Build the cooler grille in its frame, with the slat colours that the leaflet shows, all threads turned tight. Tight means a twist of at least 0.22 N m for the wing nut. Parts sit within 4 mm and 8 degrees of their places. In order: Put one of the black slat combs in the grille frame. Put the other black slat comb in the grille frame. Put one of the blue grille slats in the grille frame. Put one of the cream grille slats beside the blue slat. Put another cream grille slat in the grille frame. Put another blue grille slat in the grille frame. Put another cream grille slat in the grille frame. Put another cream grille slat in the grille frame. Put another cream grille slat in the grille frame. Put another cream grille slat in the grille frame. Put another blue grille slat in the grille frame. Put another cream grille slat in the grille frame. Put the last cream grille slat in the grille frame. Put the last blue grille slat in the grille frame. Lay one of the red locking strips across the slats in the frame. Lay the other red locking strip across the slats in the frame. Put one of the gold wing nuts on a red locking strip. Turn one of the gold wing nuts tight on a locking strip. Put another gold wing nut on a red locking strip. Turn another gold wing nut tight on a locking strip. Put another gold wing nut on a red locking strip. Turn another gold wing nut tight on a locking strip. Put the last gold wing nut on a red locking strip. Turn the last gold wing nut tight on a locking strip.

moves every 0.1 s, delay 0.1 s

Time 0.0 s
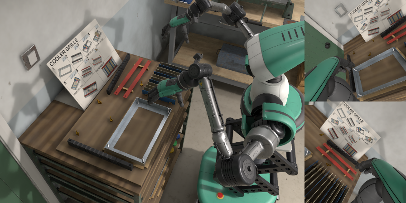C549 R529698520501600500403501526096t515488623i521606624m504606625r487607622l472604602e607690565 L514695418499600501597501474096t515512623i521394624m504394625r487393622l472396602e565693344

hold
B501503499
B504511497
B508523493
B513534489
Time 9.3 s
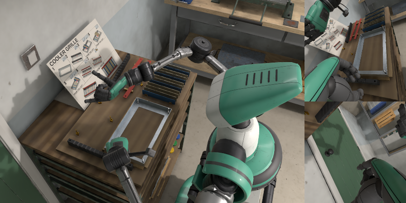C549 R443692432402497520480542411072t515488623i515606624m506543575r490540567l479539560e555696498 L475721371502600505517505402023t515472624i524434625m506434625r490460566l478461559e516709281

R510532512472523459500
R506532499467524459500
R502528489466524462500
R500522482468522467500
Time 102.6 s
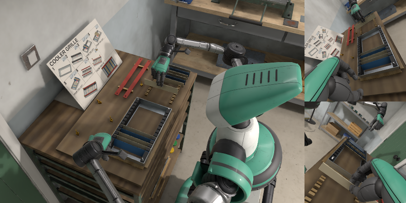C549 R510744486489595471462469413000t515541624i523553625m507553625r490541557l478541552e602719516 L459721376502600506492506400012t515472624i515434626m507456574r490460566l479461560e505702291

R479499453488499504500m498492496r500502499e484508499
R479500453489499504500e481510498
R479502453489500504500e481512497
R479505453489500504500e481513497
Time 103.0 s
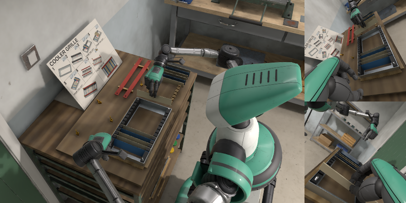C549 R502743468485589458464455418000t515541624i523553625m506553625r490543556l478541551e596722516 L459721376502600506492506400012t515472624i515434626m507456574r490460566l479461560e505702291

R479507454488500504500e479516495
R479507455489500504500e478517493
R482509461490500503500e480517492
R486511469492500503500
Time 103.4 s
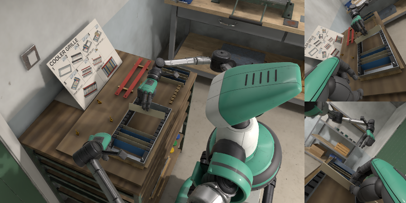C549 R492746446481580443467440427000t515541624i523553625m506552625r490543556l478541551e585730513 L459721376502600506492506400012t515472624i515434626m507456574r490460566l479461560e505702291

R492511482
R497508492498501501500
R500505498
hold
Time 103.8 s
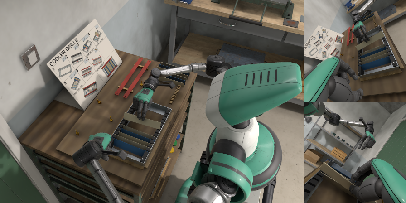C549 R489749439479576438468435431000t515541624i523553625m506552625r490543556l478541551e583733511 L459721376502600506492506400012t515472624i515434626m507456574r490460566l479461560e505702291

hold
Rt501514495
R500500500
R499502499501498501500
R498504497501496502500
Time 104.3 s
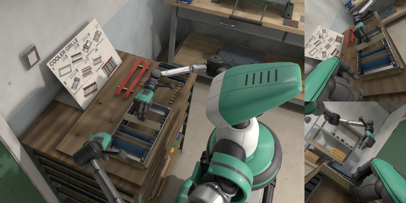C549 R489750439479576438468435431000t514541624i523553625m506552625r490543556l478541551e583733511 L459721376502600506492506400012t515472624i515434626m507456574r490460566l479461560e505702291

R497506496
R496506497
R497504498
R497502499
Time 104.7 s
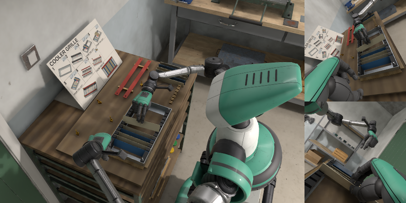C549 R488753438480576438472435429000t514541624i523553625m506552625r490543556l478541551e580735510 L459721376502600506492506400012t515472624i515434626m507456574r490460566l479461560e505702291

R498503499500501501500
R499504497501501502500
R500506496501502503500
R500508494502503503500
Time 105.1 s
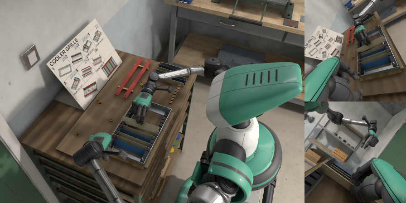C549 R487754436477576439472435429000t515541624i523553625m506552625r490543556l478541551e580736510 L459721376502600506492506400012t515472624i515434626m507456574r490460566l479461560e505702291

R499510493501502503500t500514495i499494498
R499510492501501502500
R498510493
R499507494
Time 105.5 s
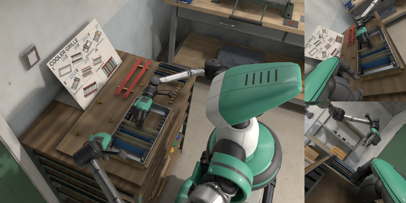C549 R486758434474576441473435429000t514541624i523553625m506552625r490543556l478541551e581738509 L459721376502600506492506400012t515472624i515434626m507456574r490460566l479461560e505702291

R499504497
R500501499
hold
hold
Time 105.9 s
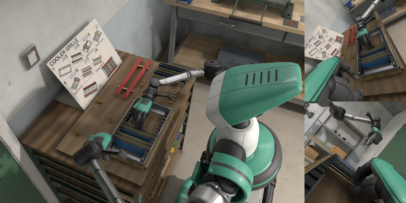C549 R486759433474576441473435429000t514541624i523553625m506552625r490543556l478541551e580739509 L459721376502600506492506400012t515472624i515434626m507456574r490460566l479461560e505702291

R500500500t500511496i500495498m500494497
Rt500504499i500498499m500498499
R500499501t500499500i500501500m500501500
R501498501t500499500i499501500m500501500
R501495502t500498500i499502500m500502500
R502492504t500498500i500502500m500502500e503493504
R505487511501500500500t500498500i500502500
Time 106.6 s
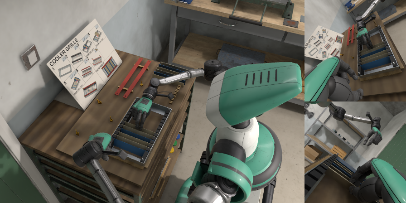C549 R486759433474576441473435429001t514539624i523555625m506555625r490543556l478541551e581738509 L459721376502600506492506400012t515472624i515434626m507456574r490460566l479461560e505702291

R509484519503500499500
R514486531506501498500i500501500m500502500r500498504l500500503
R519492541508501496500t501499500i501501500r500499503l500499503
R522496547509500495500r500498506l501498506e526481509
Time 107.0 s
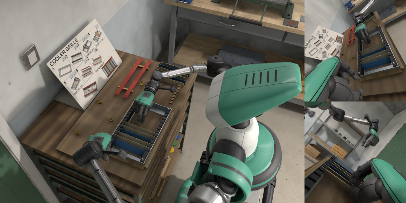C549 R490753441474579444471439426005t514537624i523557625m506557625r490542557l478541552e585733512 L459721376502600506492506400012t515472624i515434626m507456574r490460566l479461560e505702291

R523498550509500495500t501499500r500499504l500499503e526480508
R523499551510500495500r500500504l500500503
R523501551510501495500r500500502l500500502
R522500550510501495500r500500502
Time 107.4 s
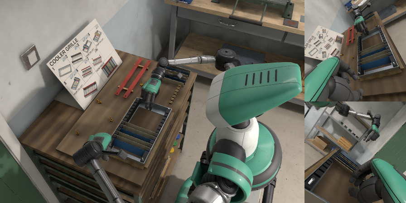C549 R499753462479587455467451419007t515536624i524558625m506558625r490541563l478540557e596726516 L459721376502600506492506400012t515472624i515434626m507456574r490460566l479461560e505702291

R523500550510500495500r500500502l501500501
R523499551510500495500r500500502l501500501
R523500551510500495500r500499501
R522500551510500495500l500499501
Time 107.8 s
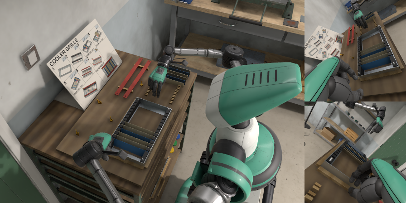C549 R509753483484593468464464414007t515536624i524558625m506558625r490541565l479540559e604722516 L459721376502600506492506400012t515472624i515434626m507456574r490460566l479461560e505702291

R522500550510500495500e508490500
R522500549510501495500
R520500545510501495500
R515500534508500496500
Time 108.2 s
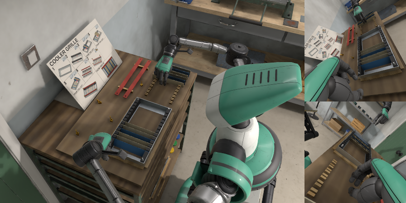C549 R519753507491598483461481410007t515536624i524558625m506558625r490540566l478539560e609718516 L459721376502600506492506400012t515472624i515434626m507456574r490460566l479461560e505702291

R510500522505500497500
R505500511
hold
hold
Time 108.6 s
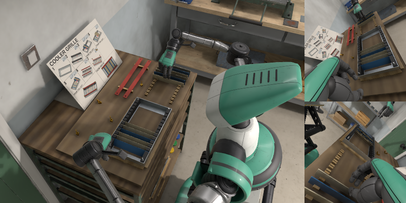C549 R523753515494599489460487409007t515536624i524558625m506558625r490540566l478539560e609717516 L459721376502600506492506400012t515472624i515434626m507456574r490460566l479461560e505702291

hold
hold
R500501499
R500503499
R500507500
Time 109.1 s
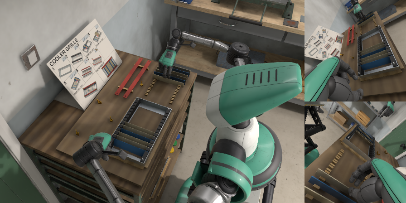C549 R523753515494599489460487409007t515536624i524558625m506558625r490540566l478539560e609717516 L459721376502600506492506400012t515472624i515434626m507456574r490460566l479461560e505702291

R500509500
R500510500
R500510500t500502500i500498500m501497500
R501507500t500505500i500496500m501495500
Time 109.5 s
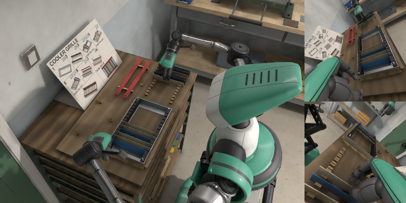C549 R523758515494599489460487409006t515536624i524558625m506557625r490540566l478539560e609718516 L459721376502600506492506400012t515472624i515434626m507456574r490460566l479461560e505702291

R501504500i500495500m500495500
Rt500504500i500495500m500495500
Rt500502499i500499499m500498499
Rt501509496i499497498m499496497r500501499l501501499
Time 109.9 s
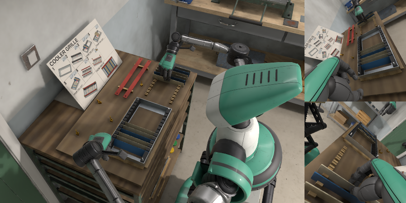C549 R523759515494599489460487409000t515539625i524553626m507553626r490540566l478539560e609718516 L459721376502600506492506400012t515472624i515434626m507456574r490460566l479461560e505702291

Rt502515494i498495497m499494496r500500497l501500497
R500499500t502517494i498494498m499492496l501500497
R500496500t502515494r500500497l501500497
R500491500i499493498r500500497l501500497
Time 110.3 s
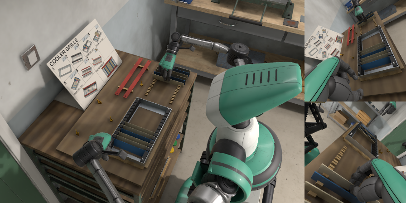C549 R523758515494599489460487409000t515541624i523553625m506553625r490540563l479539556e609718516 L459721376502600506492506400012t515472624i515434626m507456574r490460566l479461560e505702291

R500482499i499493497r500500497
R499474497r500500497l500500498
R495473490498500501500
R491477481496500502500r500501497l500501498
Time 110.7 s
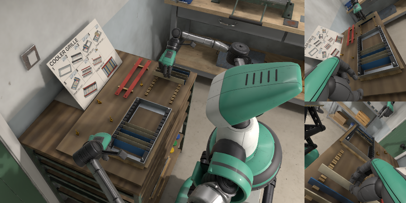C549 R522750514494599488460486409000t515541624i524553625m506553625r490540559l479539553e608717516 L459721376502600506492506400012t515472624i515434626m507456574r490460566l479461560e505702291

R486484469493500502500
R482490459490499503500
R479495453489499503500t501515495r499501499l500501499e494502500
R479496453489500504500
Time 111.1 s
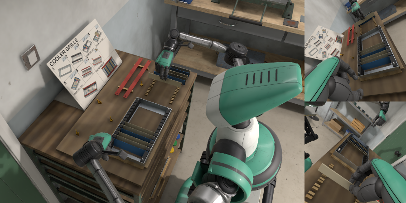C549 R515745498491597476462474411000t515541624i524553625m506553625r490541557l479540552e605718516 L459721376502600506492506400012t515472624i515434626m507456574r490460566l479461560e505702291

R479495453489500504500
R479497453488500504500r500502499l500501499
R478498453488500504500
R478499453489500504500
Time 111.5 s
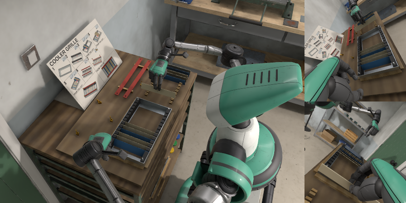C549 R507743480487592463463461416000t515541624i524553625m506553625r490542556l478542551e602720516 L459721376502600506492506400012t515472624i515434626m507456574r490460566l479461560e505701291

R479501453489500504500e483509499
R479503453489500504500e482510498
R479506453488500504500e480514496
R479507455489500504500e479517494
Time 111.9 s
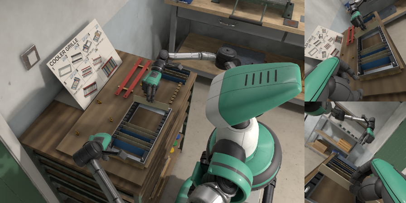C549 R497744458482583447466444424000t515541624i524553625m506553625r490543556l478542550e592726515 L459721376502600506492506400012t515472624i515434626m507456574r490460566l479461560e505702291

R483511461491500503500e481517494
R487512469493500503500e485516494
R492511481495500502500e491511495
R496508492
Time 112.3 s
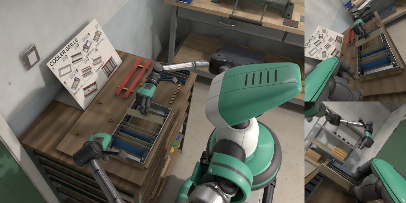C549 R491748444480576439468436430000t515541624i524553625m506553625r490543556l478542550e586732513 L459721376502600506492506400012t515472624i515434626m507456574r490460566l479461560e505702291

hold
R500502500
hold
hold
R500502499499500501500
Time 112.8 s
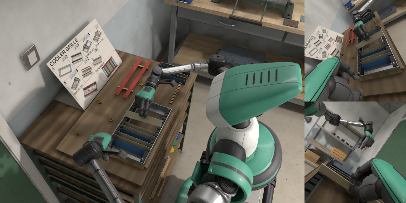C549 R491750444479576438468435431000t515541624i524553625m506553625r490543556l478542550e586732512 L459721376502600506492506400012t515472624i515434626m507456574r490460566l479461560e505702291

R499504498498500502500
R498506497e498511497
R497506497e497511496
R497505498
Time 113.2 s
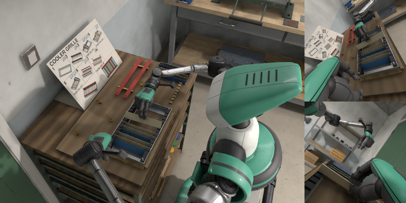C549 R490752443478575437469434432000t515541624i524553625m506553625r490543556l478542550e585735512 L459721376502600506492506400012t515472624i515434626m507456574r490460566l479461560e505702291

R497502499
R498503498501500501500
R499504498501501502500
R499506496501502503500
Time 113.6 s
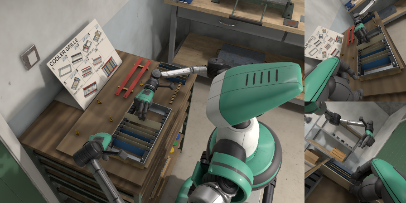C549 R489753442477575438470434431000t515541624i524553625m506553625r490543556l478542550e585737511 L459721376502600506492506400012t515472624i515434626m507456574r490460566l479461560e505702291

R499508494501503503500
R499510493501502503500
R499511492501502502500
R499510493501501501500
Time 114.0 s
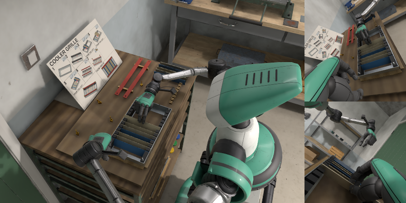C549 R489757440473575439471434431000t515541624i524553625m506553625r490543556l478542550e586738510 L459721376502600506492506400012t515472624i515434626m507456574r490460566l479461560e505702291

R499507495
R499504497
hold
hold
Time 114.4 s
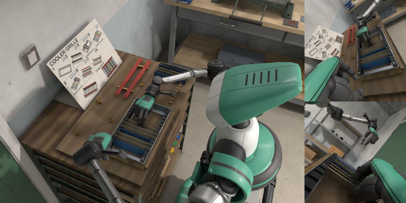C549 R488759438472575440470434431000t515541624i524553625m506553625r490543556l478542550e585740510 L459721376502600506492506400012t515472624i515434626m507456574r490460566l479461560e505702291

R500500500t500507497i499497499m500496498
Rt501500500i500499500m500499500
R500499500t500499500i500501500m500501500
R501498501t500499500i500502500m500502500
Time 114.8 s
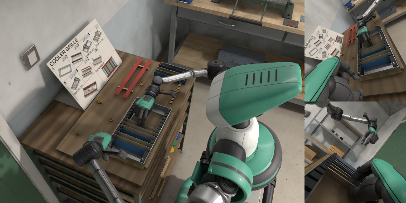C549 R488759438472575440470434431000t515540624i524554625m506553626r490543556l478542550e585740510 L459721376502600506492506400012t515472624i515434626m507456574r490460566l479461560e505702291

R501496502t500499500i500503500m500503500
R502493504t500498500i500503500m500503500
R505487510501500500500i500501500
R508484517502500499500
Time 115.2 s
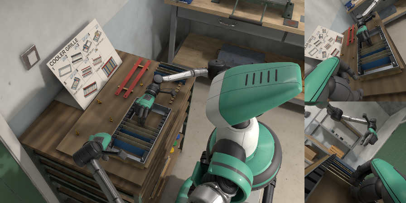C549 R489757439472575440470434431004t515538624i524557625m506557626r490543556l478542550e586739510 L459721376502600506492506400012t515472624i515434626m507456574r490460566l479461560e505702291

R513486528505500498500t500499500m500501500r500499502l500499501
R518492538507500496500t500499500i500501500r500498506l500498505e520480509
R520496545508500496500t500499500r500499504l500498504e522479509
R521498547509500496500t500499500l501499506
